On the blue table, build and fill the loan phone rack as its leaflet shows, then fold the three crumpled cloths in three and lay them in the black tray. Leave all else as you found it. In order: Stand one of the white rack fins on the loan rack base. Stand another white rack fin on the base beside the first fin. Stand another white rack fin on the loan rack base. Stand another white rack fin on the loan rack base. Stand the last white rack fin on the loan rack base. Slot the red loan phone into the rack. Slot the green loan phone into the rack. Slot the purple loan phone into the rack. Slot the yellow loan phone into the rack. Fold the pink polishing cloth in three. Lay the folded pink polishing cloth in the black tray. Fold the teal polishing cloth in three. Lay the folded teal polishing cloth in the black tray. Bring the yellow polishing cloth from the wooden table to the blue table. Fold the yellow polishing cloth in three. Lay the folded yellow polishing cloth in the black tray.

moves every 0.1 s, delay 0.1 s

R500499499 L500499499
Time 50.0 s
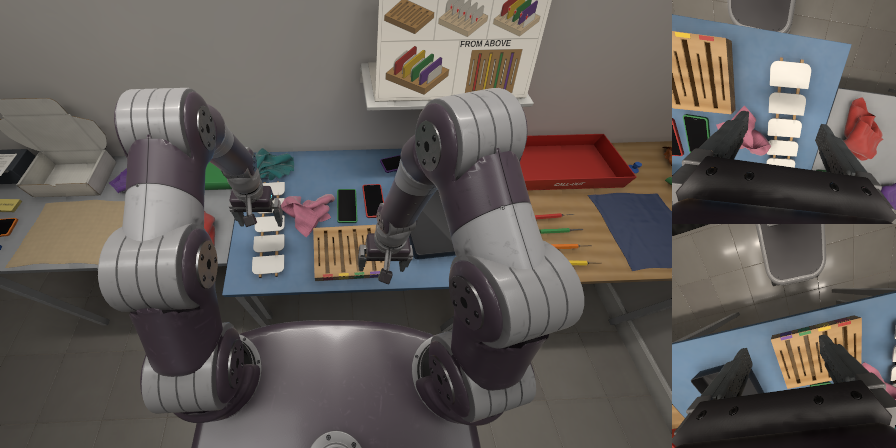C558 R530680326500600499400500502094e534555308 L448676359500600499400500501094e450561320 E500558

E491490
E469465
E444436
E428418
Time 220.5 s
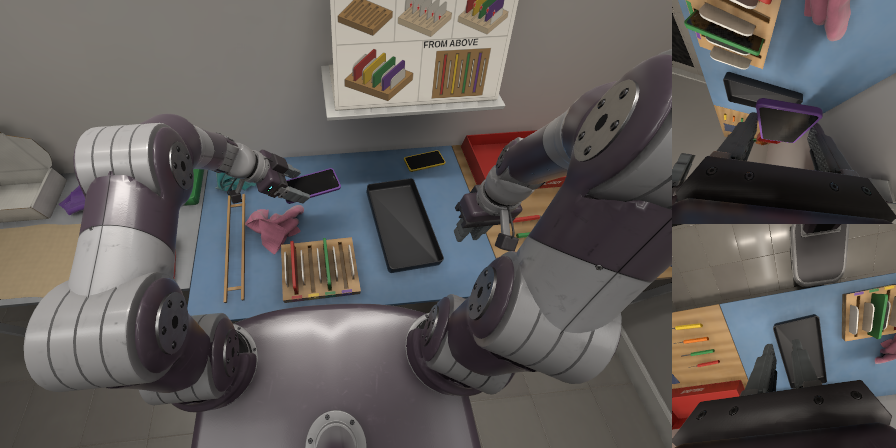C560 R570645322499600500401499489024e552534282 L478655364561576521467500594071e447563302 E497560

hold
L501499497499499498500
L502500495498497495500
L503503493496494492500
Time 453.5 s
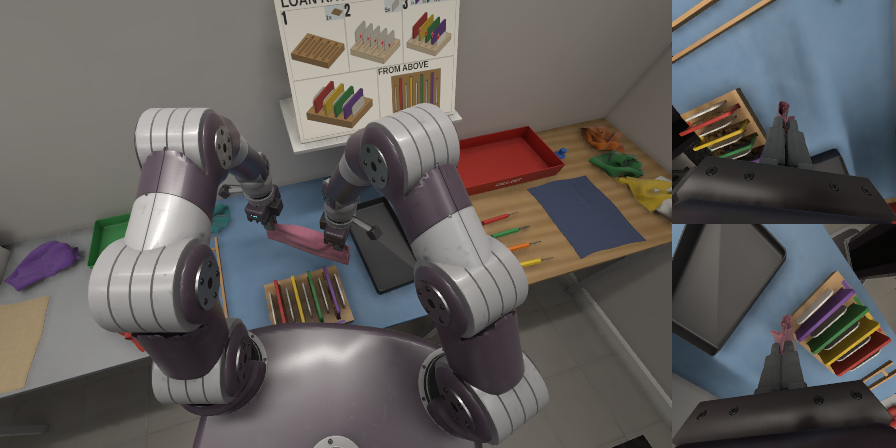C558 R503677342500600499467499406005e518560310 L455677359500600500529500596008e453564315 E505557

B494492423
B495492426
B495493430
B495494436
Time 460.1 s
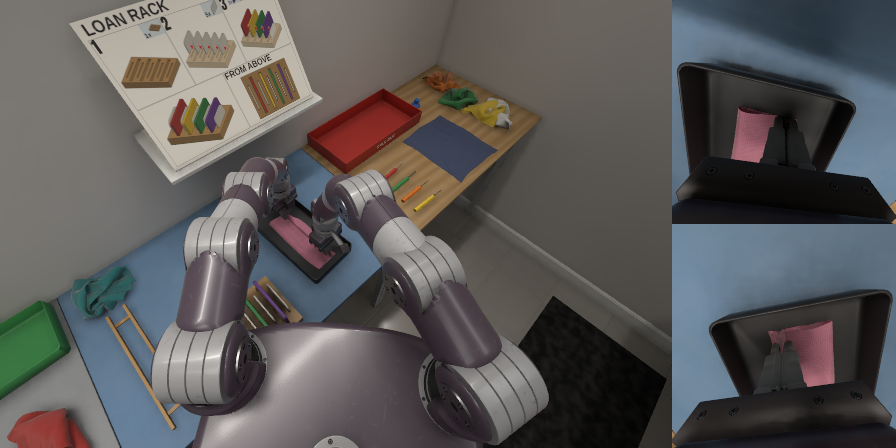C558 R493718361498600498432498427004e512603326 L456719395498600499565502576007e456618341 E505557

hold
R500501499
L501501499
hold
R501502499
R501502499500500500510 L500501498499500500508
hold
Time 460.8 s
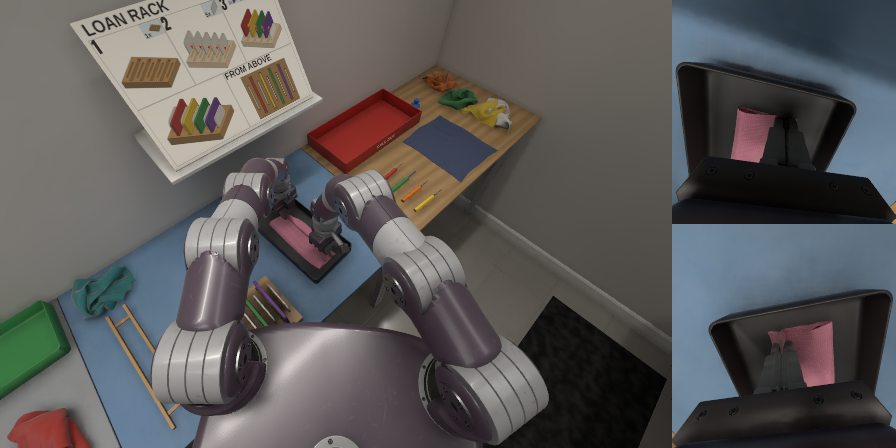C558 R493718361498600498432498427004e512604326 L456719396498600499565502576007e456619341 E505557

hold
R500501499 L501500499
R500501499500500500508 L501499499500500500508
L501500499
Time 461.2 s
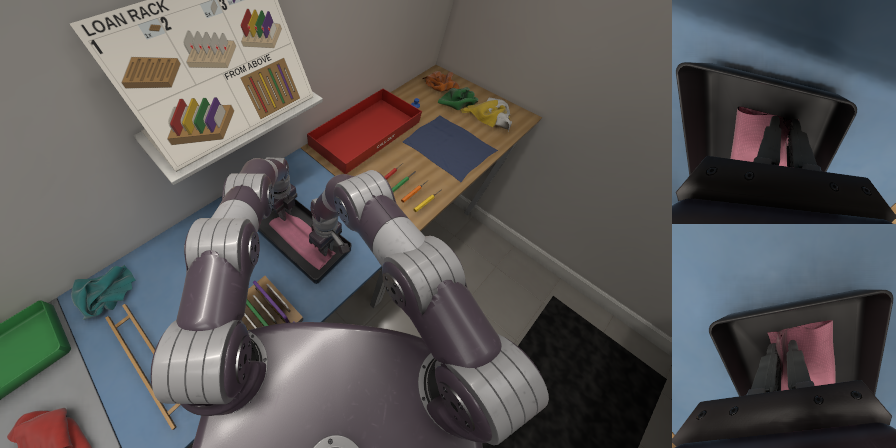C558 R493718361499600498432498427014e512604326 L456719396498600498565503576015e456619341 E505557

R500501499500500500509 L500501498501500500508
L500501498
R500501499501500501506 L500501498500500500507
hold
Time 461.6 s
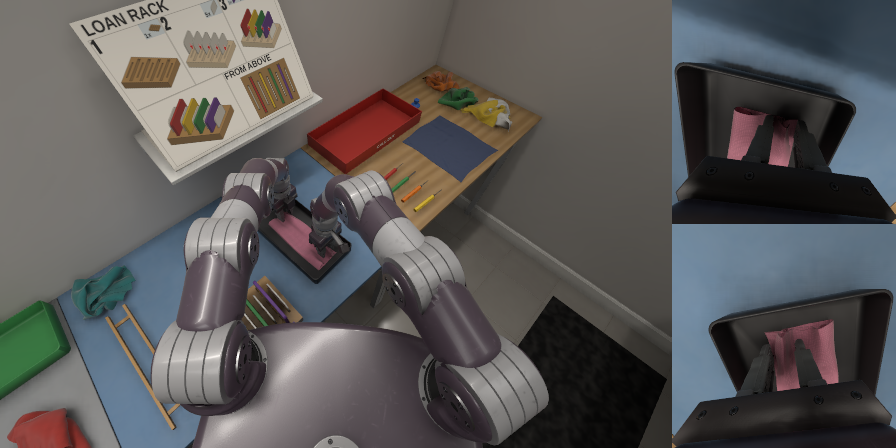C558 R493718361499600497432497427031e512604326 L456719396498600499565502576031e456619341 E505557

L500502498
hold
hold
R501497499 L500498498
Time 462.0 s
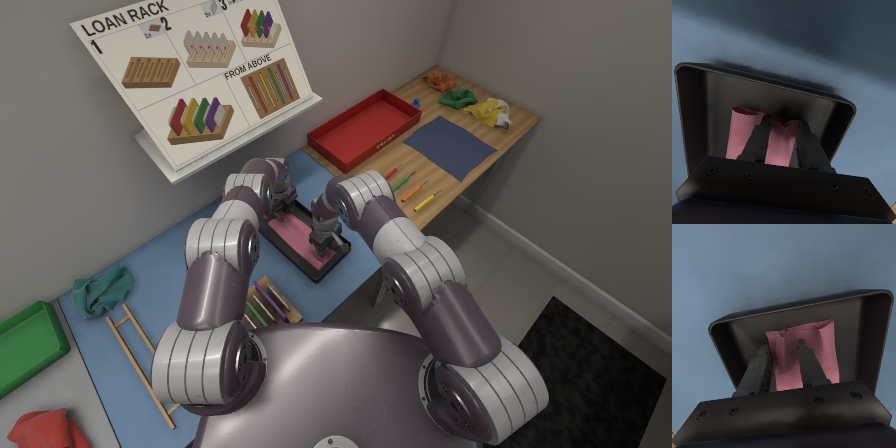C558 R493718361498600498432497427037e512604326 L456719396498600498565503576037e456619341 E505557

R501493499 L500493498
R501486499 L501485497
R501479498 L502478496500498500500
R504476498500501499500 L503474491500494500500
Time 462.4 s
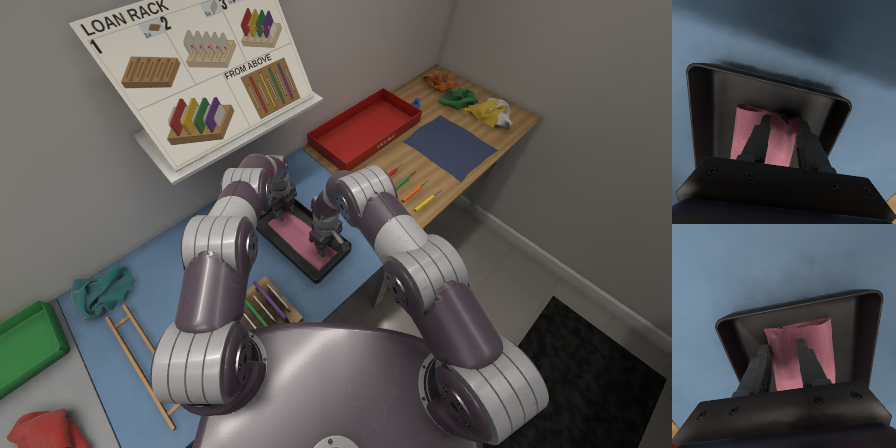C558 R493714360498600498432497427037e513601325 L456715395498600498565502576038e456615340 E505557

R507476499500502499500 L503473486501489499500
R509476499500503500500 L504472482501486499500
R510477498500503500500 L505471480500484499500
R511477498501502499500 L505472479500483499500
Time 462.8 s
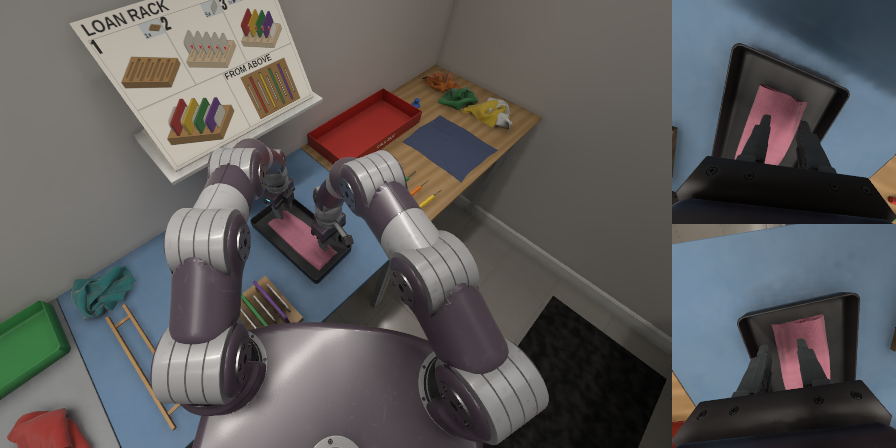C558 R496704360499600499429498429037e514591324 L457703389499600500551501586038e457600338 E505557

R511477498501502499500 L505475479500483499503
R510476498500503500500 L504479479499483500500
R510476499500503500500 L503483479499483500500
R511477499500503499500 L503485480499483500500
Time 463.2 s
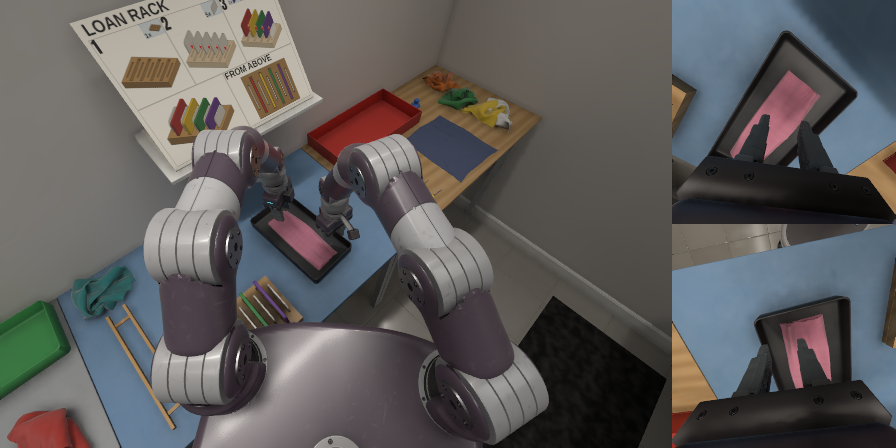C558 R500694360499600500427499432037e517581322 L459693381500600500527500596041e457586333 E505557

R511477498500503499500 L503487480499483500504
R510477498500503499500 L502487480500483500500
R509479498 L502487479500483500500
R508484498500502500500 L503486480499484500500
